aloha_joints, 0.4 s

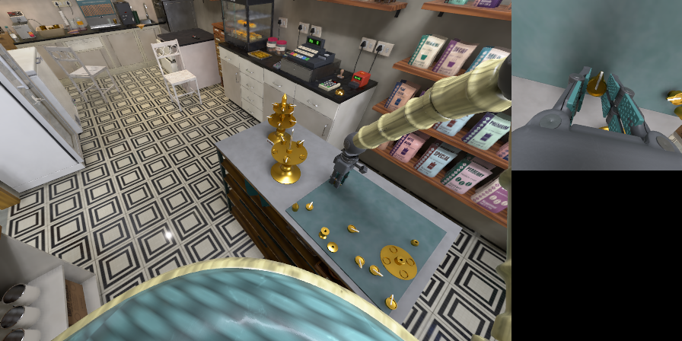R joints 117 5 18 89 145 34 155, 805 -105 932, 0 0 -100, -86 51 0, 30. Torso joints 795. Base. Camera 123 29 1642, 62 26 -74, 39 -92 0
[2.036, 0.080, 0.322, 1.555, 2.535, 0.588, 2.709, 0.26, 0.795, 0.000, 0.000, 0.000]

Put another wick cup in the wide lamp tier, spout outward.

[2.105, 0.022, 0.407, 1.542, 2.556, 0.691, 2.645, 0.22, 0.795, 0.000, 0.000, 0.000]
